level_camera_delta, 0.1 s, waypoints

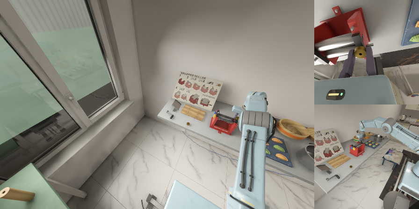R 619 605 506, 1 100 0, 85 -1 -53, 27. Base. Camera 749, 0 67 74, 100 0 0

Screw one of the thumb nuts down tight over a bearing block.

R498500498500518500495 B500500500
